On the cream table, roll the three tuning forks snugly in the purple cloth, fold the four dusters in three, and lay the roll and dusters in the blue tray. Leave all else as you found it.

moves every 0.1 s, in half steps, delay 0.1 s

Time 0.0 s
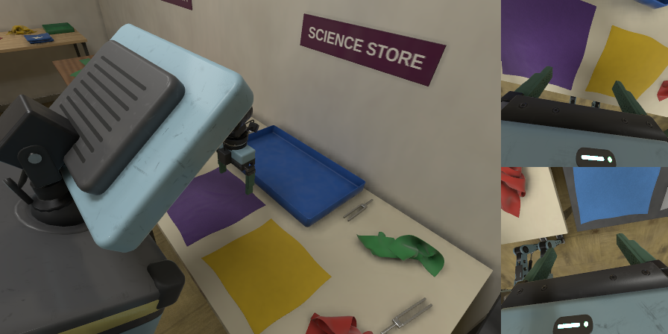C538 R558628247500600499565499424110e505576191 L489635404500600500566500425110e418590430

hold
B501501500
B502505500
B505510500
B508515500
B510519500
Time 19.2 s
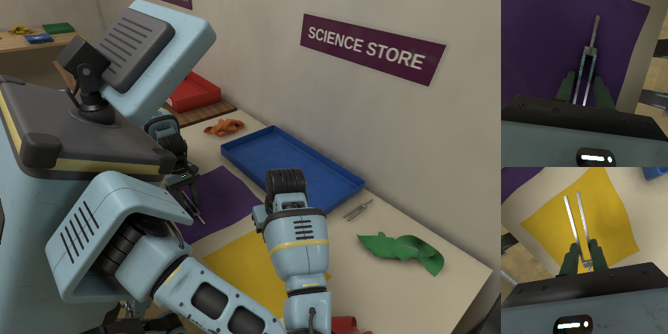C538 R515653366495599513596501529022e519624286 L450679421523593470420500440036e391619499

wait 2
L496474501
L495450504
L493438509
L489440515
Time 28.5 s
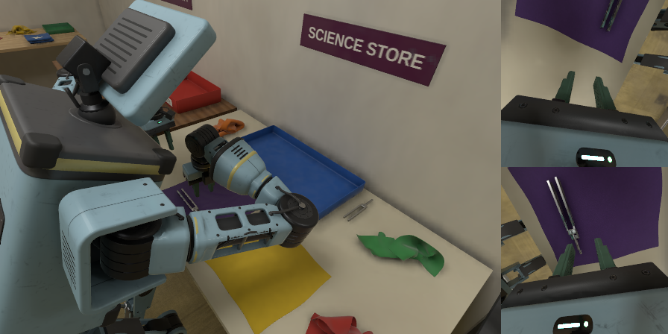C538 R468655413491598515587500549037e526621350 L422652465518597482430500429036e340602500

R585474471503522503500
R585484476504522500500
R583494481504522500500
R584498485504526500500
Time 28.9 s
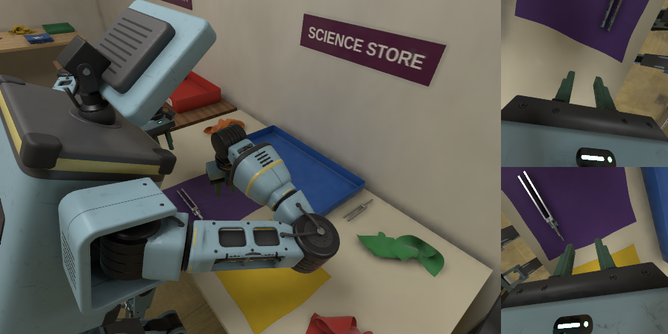C538 R489650406493598520594500533037e530619333 L423652465518597482430500429036e340602500

R589500487504528500500
R594500489506530498500
R595502491506534498500
R599500494506536500500
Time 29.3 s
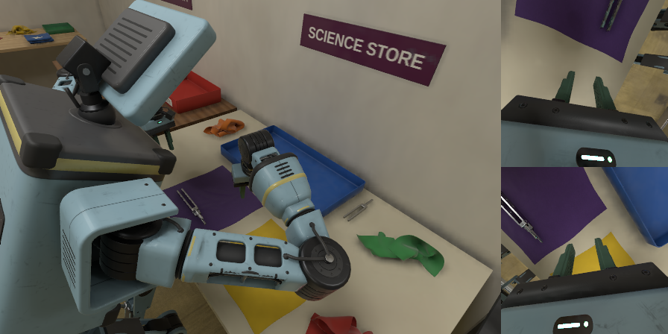C538 R506650404498597524599499514037e531619320 L423652465518597482430500429036e340602500

R599500496506538500500
R599500501506538500500
R600500502506538500500
R598500505506536498500
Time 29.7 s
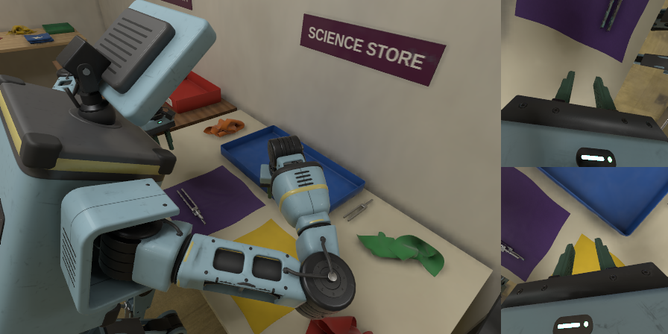C538 R527650403505596528599499486037e530618314 L423652465518597482430500428036e340602500

R596500506506536498500
R592498510506534498500
R588500511506532500500
R585502515506530498500
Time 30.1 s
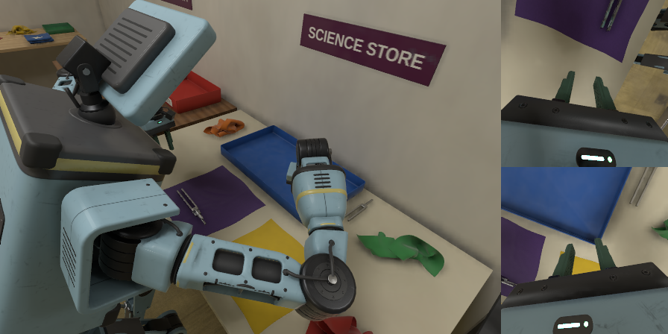C538 R548650405513595530592500461037e530618316 L423652465518597482430500429036e340602500

R586508516503530497500
R588514522503530497500
R589522526501530497500
R589528526501530497500
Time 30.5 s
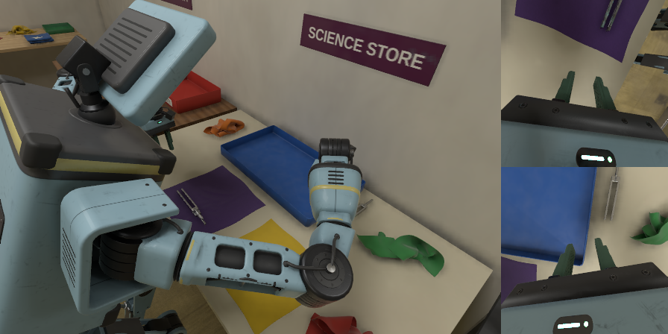C538 R567652408521594529581500441037e531619324 L422652465518597482430500429036e340602500

R585532527501528497500e499498558
R578532526503526497500e499492558
R569528525503522497500e495496560
R555524522501518497500
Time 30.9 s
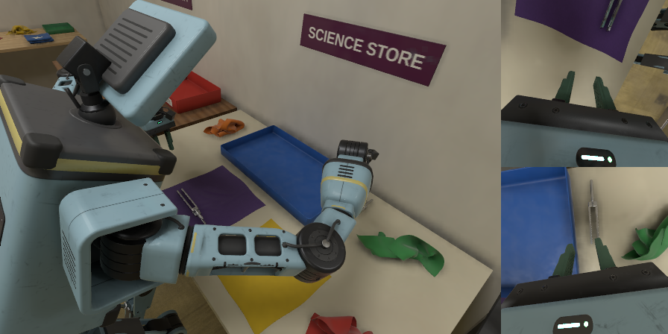C538 R586660414527593524566501425037e530618337 L423652465518597482430500429036e340602500

R541520518501514497500
R524510512
R506504504499502498500
hold
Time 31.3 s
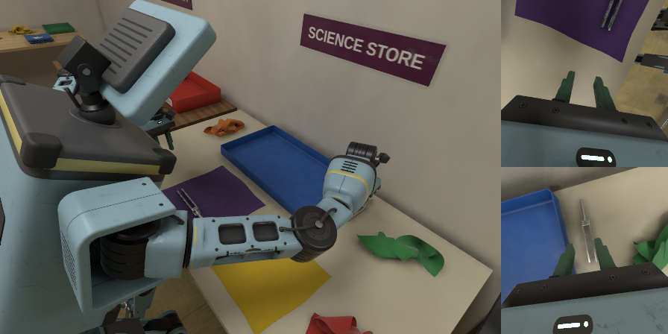C538 R592663417529593523561500421037e529618344 L423653465518597482430500429036e340602500

hold
R505512502
R508524505
R508534505
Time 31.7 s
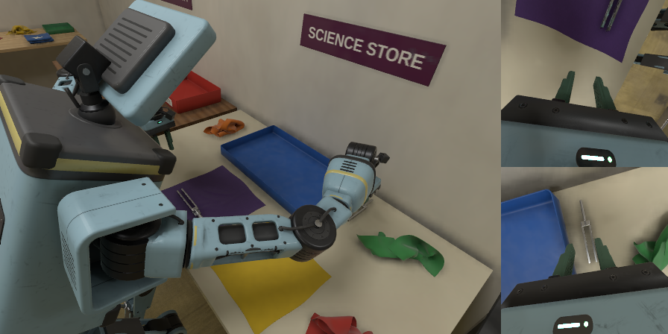C538 R592664417530593523561500421037e528619345 L422652465518597482430500429036e340602500

R510540505
R511542506
R511538506
R508532505
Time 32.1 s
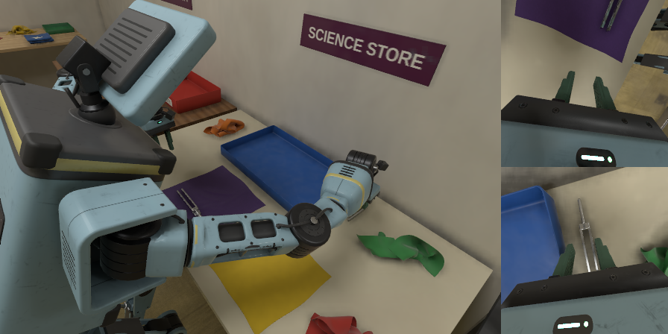C538 R594673418529593523561500421037e526622350 L423652465518597482430500429036e340602500

R508524503
R503514503
hold
hold
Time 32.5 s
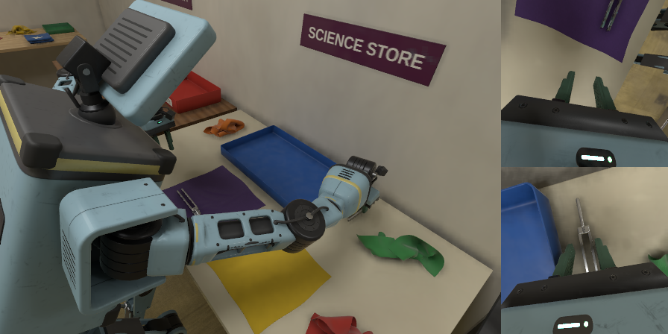C538 R596677419530593523561500421037e525622352 L423652465518597482430500429036e340602500

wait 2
R500502500
R500504500
R500506500
R500506500
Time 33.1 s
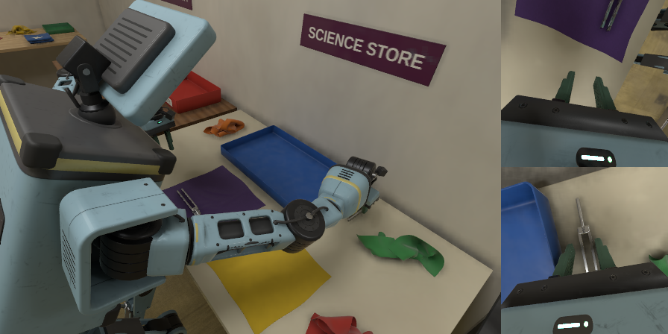C538 R596678419530593523561500421037e525623352 L423652465518597482430500429036e340602500

R500506500
R500506500
R500506500
R500506500
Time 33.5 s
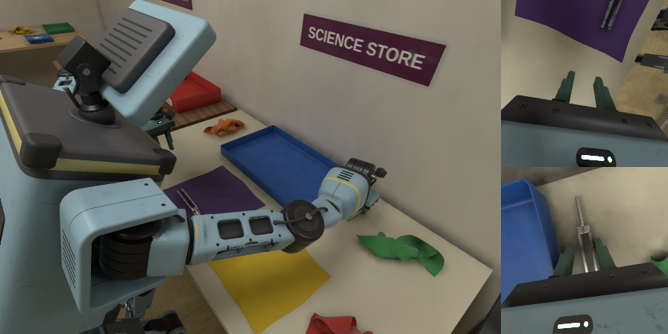C538 R596679419530593523561500421037e525623352 L423652465518597482430500429036e340602500

R500506500
R500500500
hold
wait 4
R500500500500500500496
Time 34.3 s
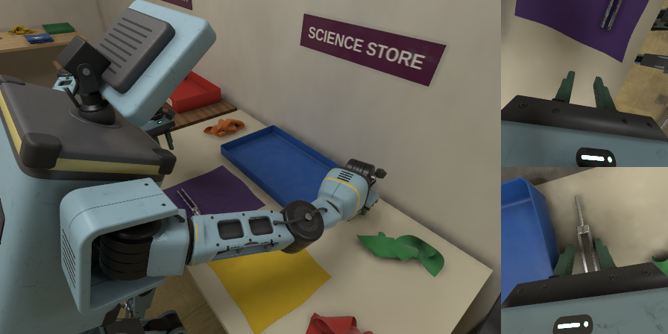C538 R596679419530593523561500421037e525623352 L422652465518597482430500429036e340602500

hold
R500500500500500500496
hold
R500500500500500500496
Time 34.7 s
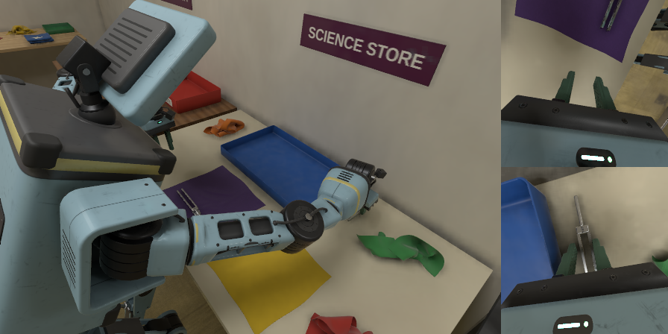C538 R596679419530593523561500421029e525623352 L423652465518597482430500429036e340602500

hold
R500500500500500500496
hold
R500500500500500500496
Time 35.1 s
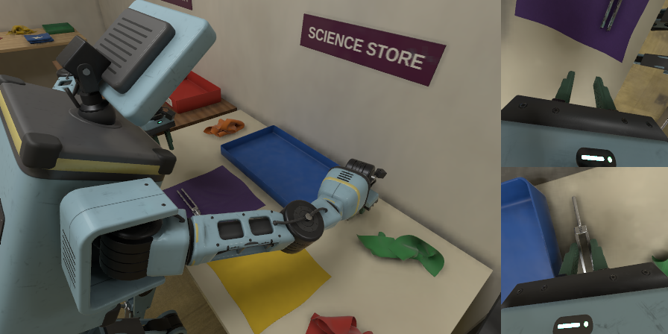C538 R596679419530593523561500421022e525623352 L423652465518597482430500429036e340602500

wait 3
R500474500
R499446498
R497424497
R493424494
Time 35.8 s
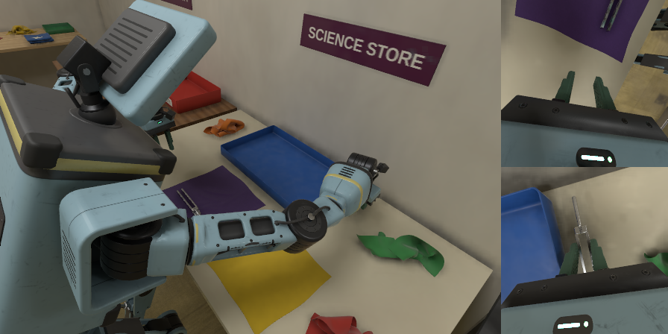C538 R595670418530593523561500421022e527620350 L423652465518597482430500429036e340602500

R491434493
R486448491500498500500
R470458490500494500500
R454464487500490500500
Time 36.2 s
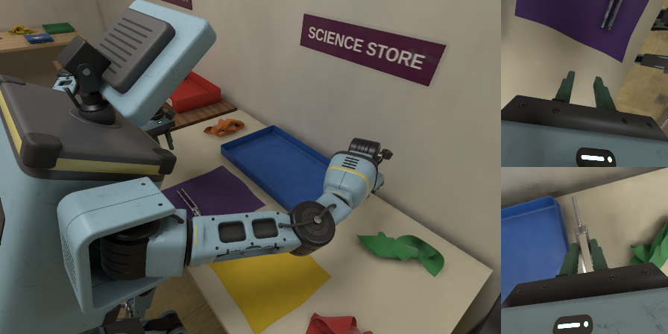C538 R590657416529593523563499422022e529617344 L423653465518597482430500429036e340602500

R435472486501484502500e511500440
R417472485501478502500e509502434
R402476484501474502500
R393478483501470502500
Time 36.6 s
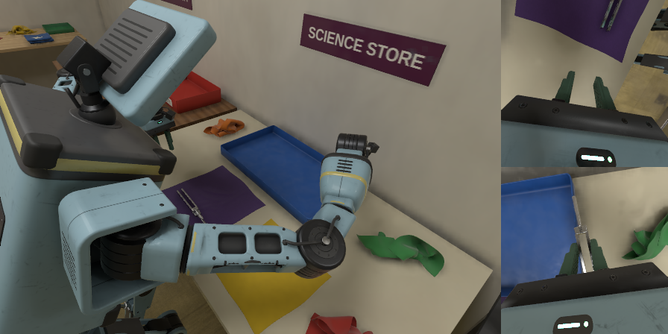C538 R575651414526592528573500432022e531618330 L423652465518597482430500429036e340602500

R389482485500468500500
R387486485498468501500
R391490488499468503500
R398494490499468503500e497500471
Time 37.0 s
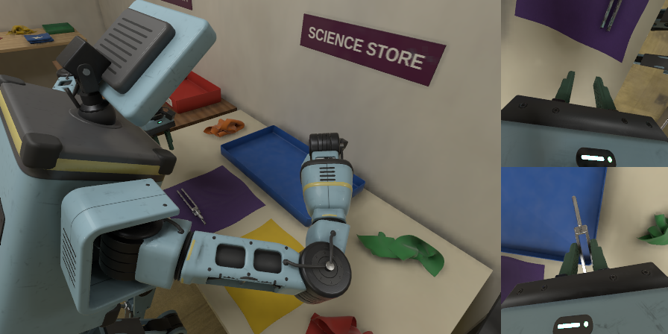C538 R549648410518593533588500453022e530620320 L422652465518597482430500429036e340602500

R405498492501468502500e498498477
R410500494501468502500
R411504496501468502500
R411502496500466500500
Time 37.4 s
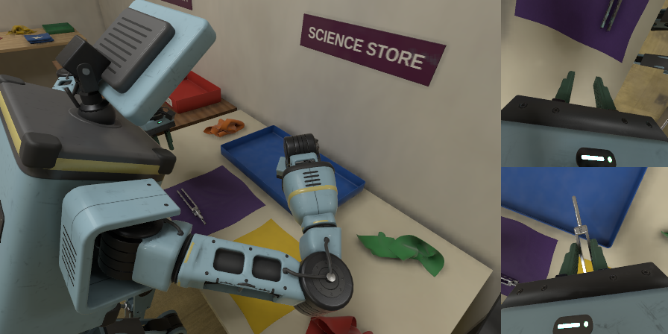C538 R532648409511592537596500472022e530620316 L423653465518597482430500429036e340602500

R411504496500462500500
R409506497498462501500
R409506497498462501500
R409506498501460502500
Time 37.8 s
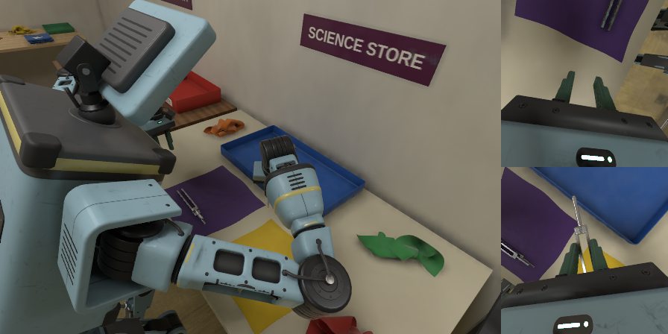C538 R512649408501593537600499500022e529622317 L423653465518597482430500429036e340602500

R412506500501460502500
R414508499500462500500
R415510501500464500500e501506530
R417510502500466500500
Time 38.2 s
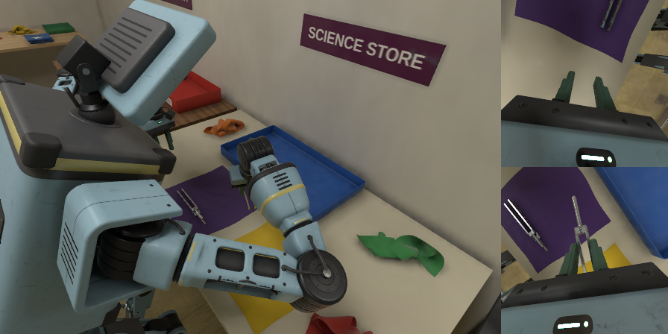C538 R494651408490593536596500528022e529625322 L423653465518597482430500429036e340602500

R420510505500468500500
R424510508500472500500
R429512510501476502500
R432514511501480502500
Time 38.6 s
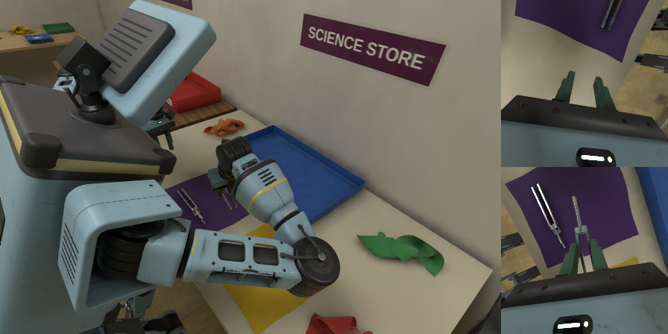C538 R475654410481592533587500549022e528628332 L423652465518597482430500429036e340602500

R435514514500484500500
R438518517500488500500
R440528521500490500500
R440540523500492500500
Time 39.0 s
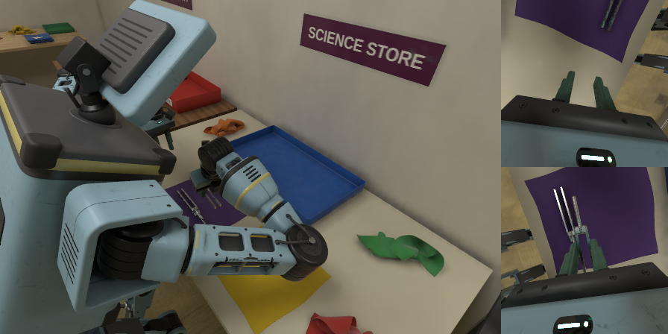C538 R464658414479593531583500556022e525632344 L423652465518597482430500429036e340602500

R443546524500494500500
R449548524501494502500
R458542520
R469532514500498500500
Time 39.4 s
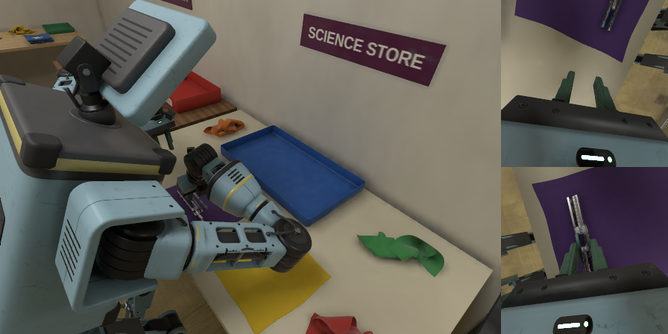C538 R453668419477593530580500560022e519639352 L423653465518597482430500429036e340602500

R482518509
hold
hold
hold
R499504498
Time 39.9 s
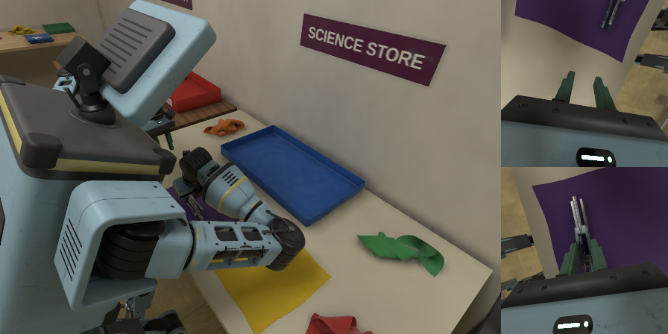C538 R451670420477593530580500560022e517640354 L423652465518597482430500429036e340602500

R499510498
R500514500
R502514499
R502512499
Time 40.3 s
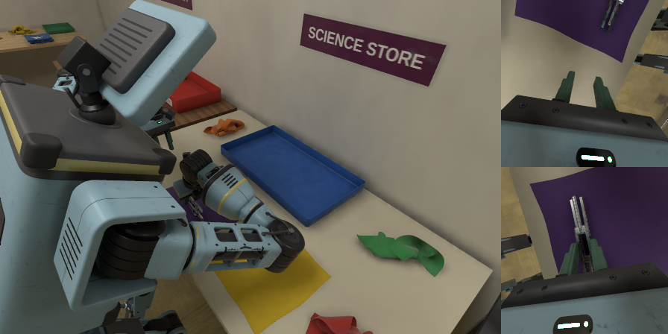C538 R451673420477593530580500560022e517642353 L423653465518597482430500429036e340602500

R500510500
hold
hold
hold
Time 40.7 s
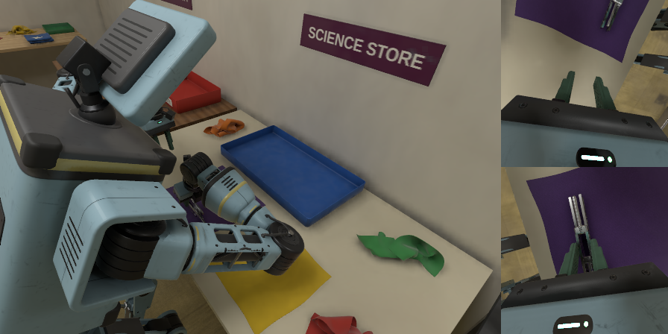C538 R451674420477593530580500560022e517643352 L423652465518597482430500429036e340602500

R500500500
R500504500
R500506500
R500506500
R500500500
hold
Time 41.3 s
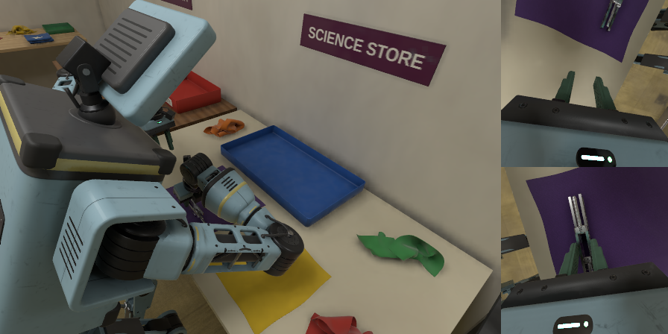C538 R451675420477593530580500560022e517643352 L423653465518597482430500429036e340602500

hold
hold
hold
hold
R500500500500500500513
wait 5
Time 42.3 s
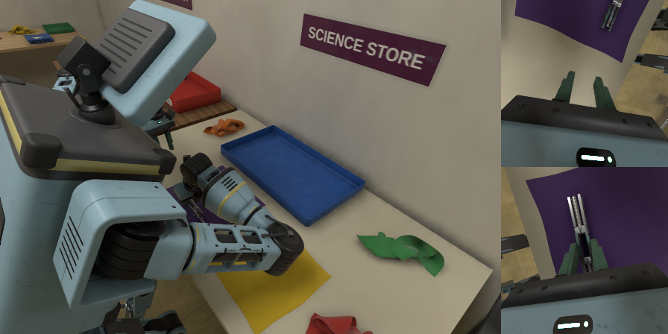C538 R451675420477593530580500560035e517643352 L423652465518597482430500429036e340602500

hold
hold
R503488497
R504474494
R503462490
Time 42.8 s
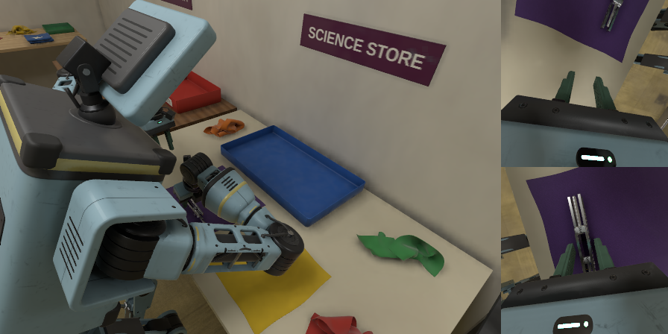C538 R451672419477593530580500560035e517642352 L423652465518597482430500429036e340602500

R503460490
R503466490
R503474492
R503484497
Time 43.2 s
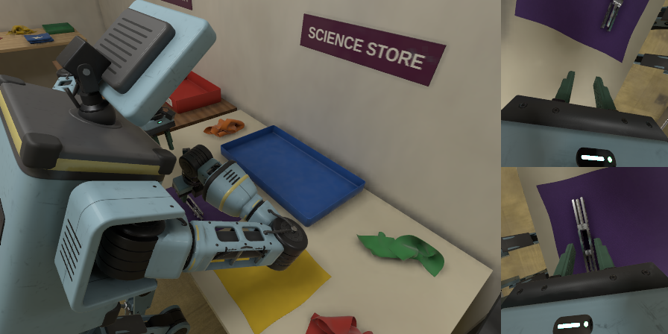C538 R451665417477593530580500560035e519638353 L423653465518597482430500429036e340602500

hold
hold
hold
B496501500
B485505500
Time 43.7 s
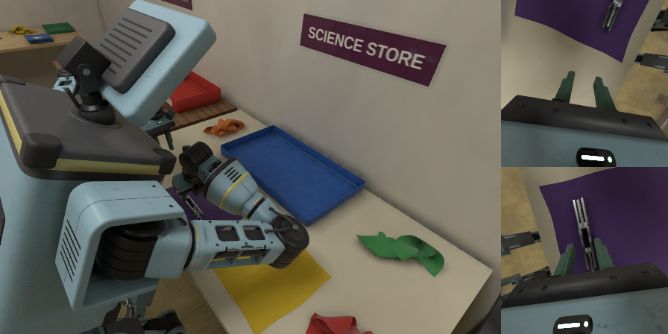C538 R452664417477593530580500560035e519638353 L422653465518597482430500429036e339602500

B469511500
B457515500
B452517501
B455516501
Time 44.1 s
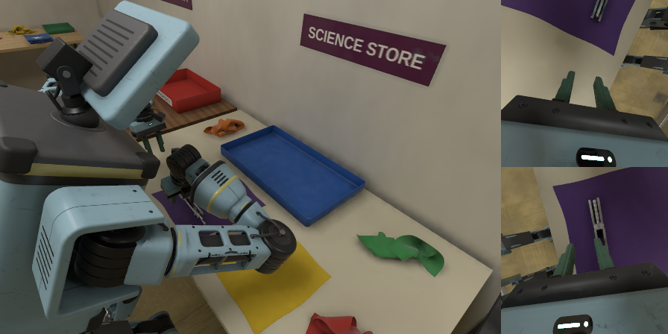C538 R438664412477593530580500560035e503638347 L409652459518597482430500429036e323602493

B465512500
B480507500
hold
hold
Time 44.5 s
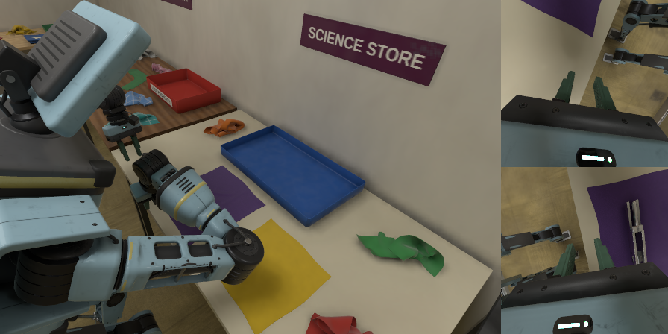C538 R424664406478593530580500560035e493638343 L395652454519597482430500428036e313602489

hold
hold
hold
hold
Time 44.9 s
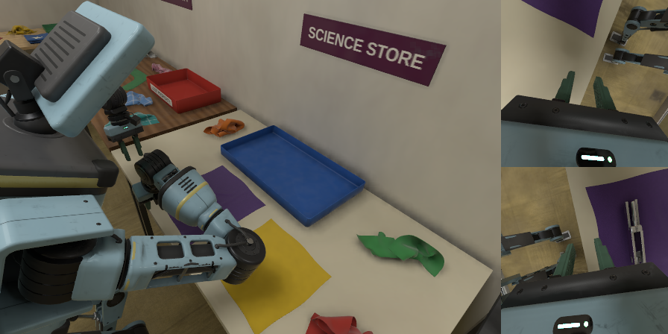C538 R426664407477593530580500560035e493638343 L396652454518597482430500428036e313602489

hold
R516500492494500496500 L517508487504504505500
R530502482488500492500 L532516471509508507500
R543504477484502487500 L543522462512512510500
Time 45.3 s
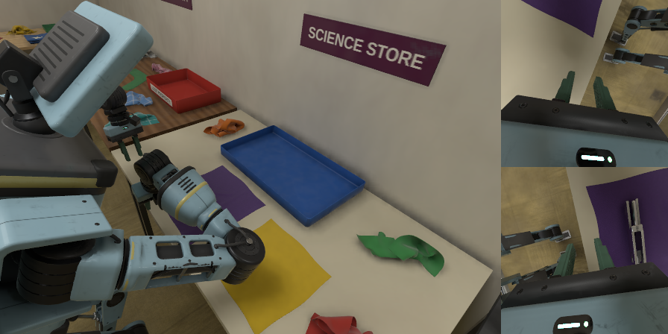C538 R427664406479594527580500560035e494636342 L398654452516597483429500430036e321602492

R546504476482502486497 L548526458512512510497
R546504476482500486500 L551528455512512510500
R545506478482500487500 L553530454512512510500e622502500
R543508479482500487500 L553532454512510508500
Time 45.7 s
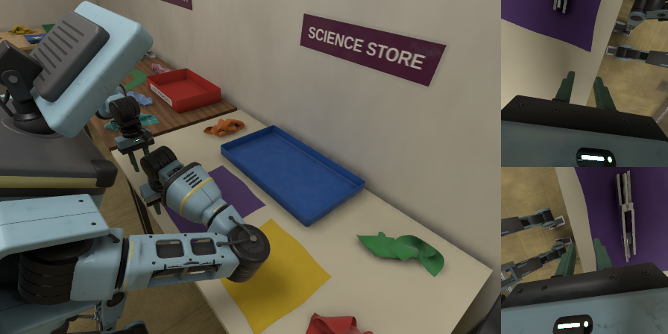C538 R437665401489598515580500560032e497632341 L409659443507599491423500436036e347603494

R538508483485500489500 L552530457509508507500
R532512490488500490500e507482495 L546530459507506506500
R528516496491502493500e507478497 L543532462506504504500
R525524499493502494500e507478497 L541534463
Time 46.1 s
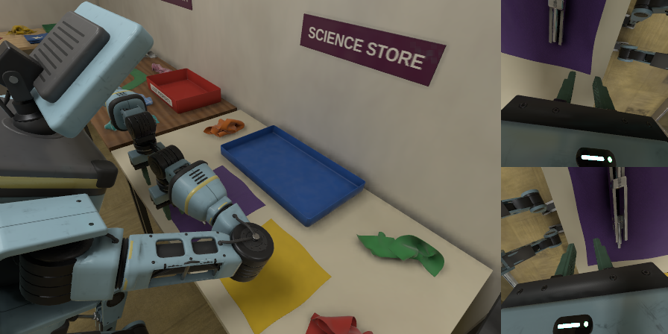C538 R445667398496600505580500559032e498628340 L420666434501600497420499441033e367606489

R522530500493500494500e505490496 L540536463503500501500
R518528502e500500496 L535530469503500501500
R511524500497500497500 L526522477
R506514500497500499500 L513512489
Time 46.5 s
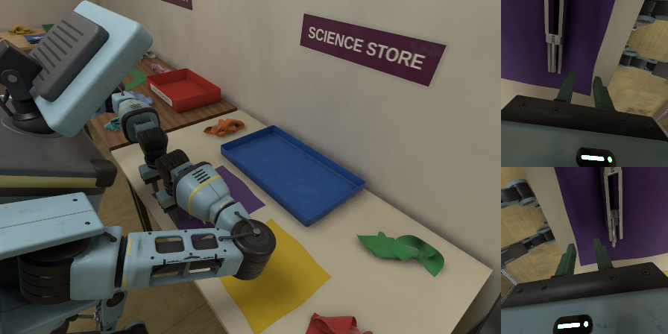C538 R450673397500600500581500559032e499627339 L429673426500600500419500441033e378610484

L505504496
hold
hold
R501504502 L501506502
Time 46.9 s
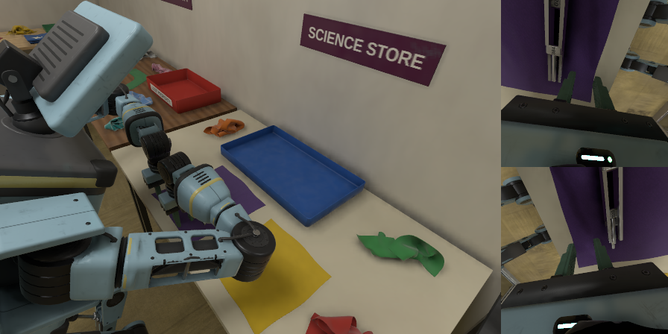C538 R450674398500600500581500559032e499627339 L429674426500600500419500441033e379610484

R501510502 L501512502
R500516500 L501516504
R500516500 L501516504
R501514502 L501514502
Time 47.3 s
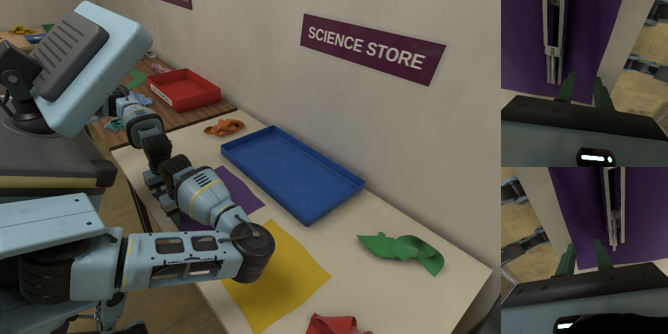C538 R450677398500600500581500559032e498629339 L429677427500600500419500441033e379612484

R501510502 L500512500
R500506500
hold
hold
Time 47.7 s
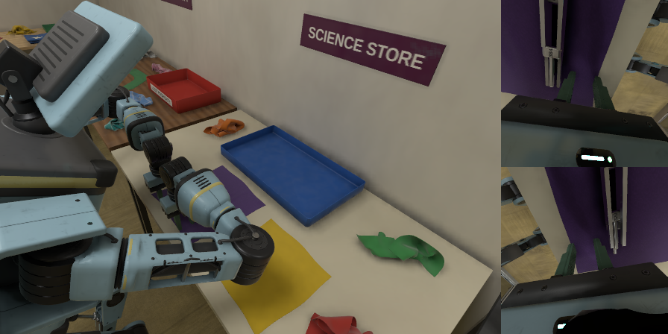C538 R450678398500600500581500559032e498630339 L429679426500600500419500441033e379613484

hold
R500502500 L501502502
R500504500 L501504502
R500506500 L500506500
R500506500 L500506500
R500506500 L500506500
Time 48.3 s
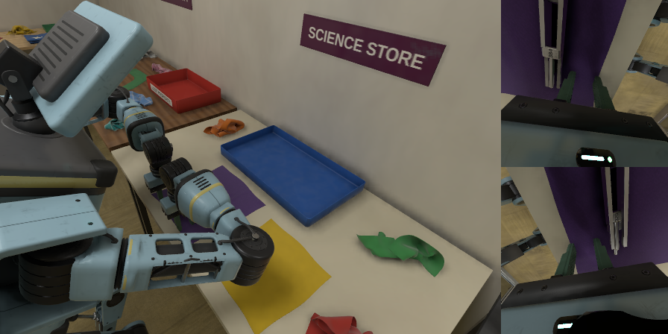C538 R450679398500600500581500559032e498630339 L429680427500600500419500441033e379613484

R500506500 L500506500
R500506500
R500508500
R500508500500500500495 L502506499501500502495
R503506501 L503506501
